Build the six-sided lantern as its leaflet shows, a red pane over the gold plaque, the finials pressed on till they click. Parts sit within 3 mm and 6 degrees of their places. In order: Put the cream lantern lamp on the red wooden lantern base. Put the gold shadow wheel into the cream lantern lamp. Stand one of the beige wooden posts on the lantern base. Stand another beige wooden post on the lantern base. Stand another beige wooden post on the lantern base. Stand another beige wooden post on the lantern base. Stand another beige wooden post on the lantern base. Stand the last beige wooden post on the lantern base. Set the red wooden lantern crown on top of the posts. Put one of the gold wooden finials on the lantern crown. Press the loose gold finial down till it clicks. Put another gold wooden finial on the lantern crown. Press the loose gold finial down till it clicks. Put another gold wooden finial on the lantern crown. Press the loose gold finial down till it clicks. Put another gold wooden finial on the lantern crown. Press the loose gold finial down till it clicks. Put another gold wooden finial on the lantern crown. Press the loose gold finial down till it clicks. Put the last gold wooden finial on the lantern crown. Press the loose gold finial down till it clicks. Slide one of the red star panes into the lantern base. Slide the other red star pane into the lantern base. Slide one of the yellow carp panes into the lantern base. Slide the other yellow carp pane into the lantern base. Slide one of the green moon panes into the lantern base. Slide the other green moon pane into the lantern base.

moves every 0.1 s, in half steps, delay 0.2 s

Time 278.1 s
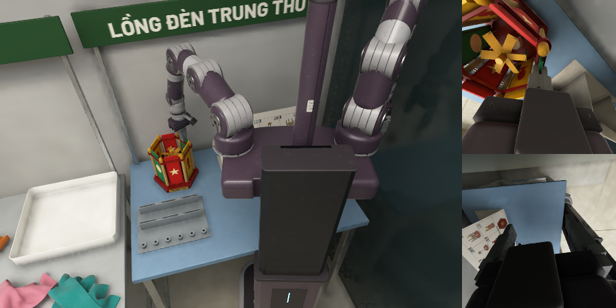C545 R619698476500600500536500407094e608575457 L431746525500600500573500568022e451629494

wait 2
L500482498
L501462496
L495438493500498500500
L488418487500496500540
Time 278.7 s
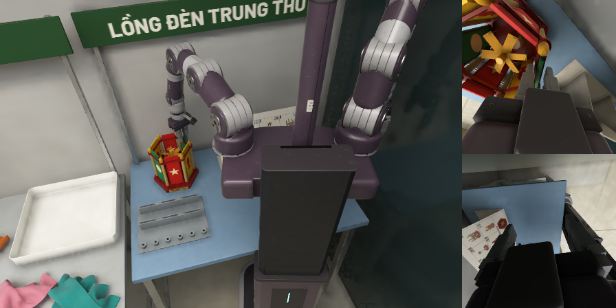C545 R619698476500600500536500407094e608575457 L431745525500600500573500568022e452628494

L481404482500494500540
L476400477500492500540
L473398474498490500500
L473400472498490500500
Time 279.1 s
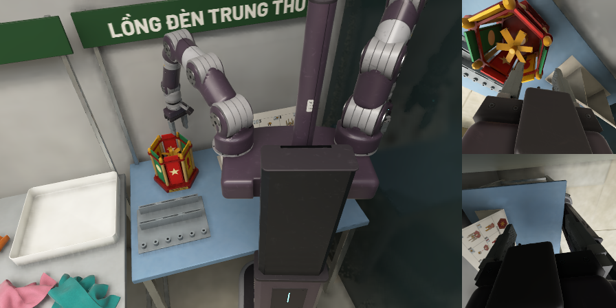C545 R619698476500600500536500407094e608575457 L428726522500600501571500571076e452610487

L477412473498492498500
L483426476498492498500
L487448483498494500500
L492468488
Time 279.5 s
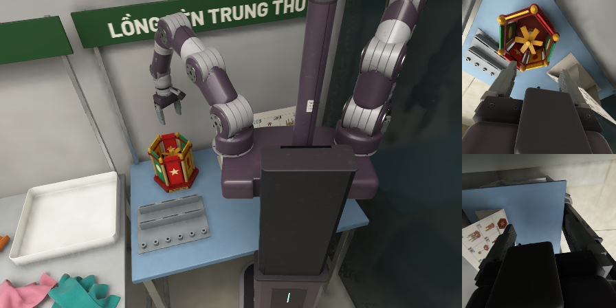C545 R619698476500600500536500407094e608575457 L423708518500600501566499575080e453599481

L497484493
hold
hold
L500498498
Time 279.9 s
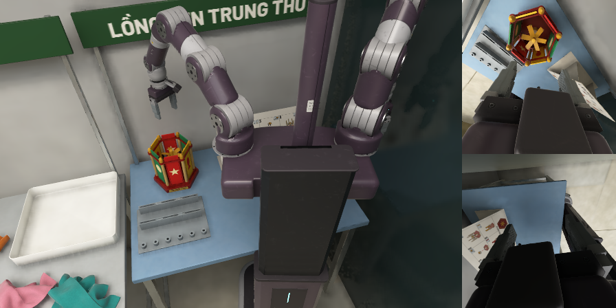C545 R619698476500600500536500407094e608575457 L421700515500600500564500577080e454594477

hold
hold
hold
hold
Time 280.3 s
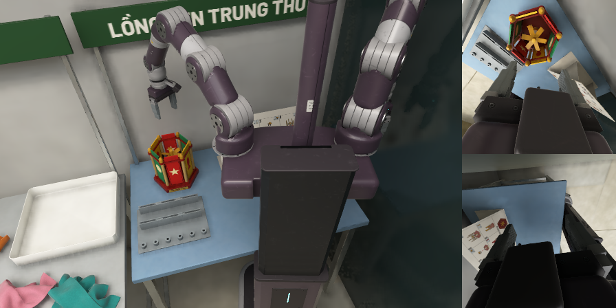C545 R619698476500600500536500407094e608575457 L421700515500600500564500577080e454594477

hold
hold
hold
hold
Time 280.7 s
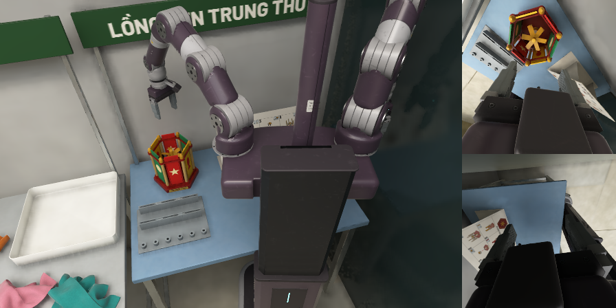C545 R619698476500600500536500407094e608575457 L421700515500600500564500577080e454594477

hold
hold
hold
hold
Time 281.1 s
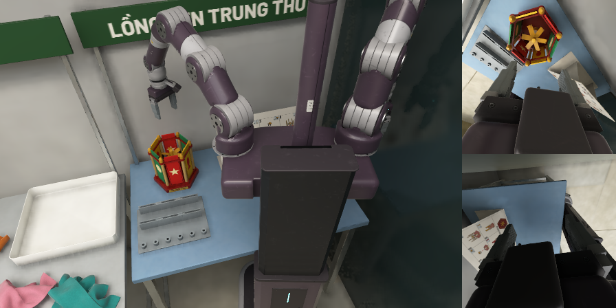C545 R619698476500600500536500407094e608575457 L421700515500600500564500577080e454594477

done
